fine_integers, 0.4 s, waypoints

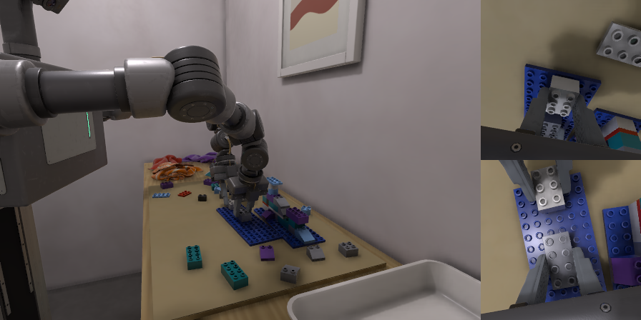R 547 98 44, -13 35 -93, 94 35 0, 30. L 518 185 46, 13 -35 -93, 94 35 -1, 30. Base. Camera 486 -653 361, 7 98 -20, 100 -7 -1
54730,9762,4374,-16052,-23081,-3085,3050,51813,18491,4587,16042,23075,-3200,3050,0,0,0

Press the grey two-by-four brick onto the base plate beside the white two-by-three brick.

54714,9760,4344,-16042,-23068,-3098,0,51553,18362,4721,16040,23073,-3192,0,3,0,4
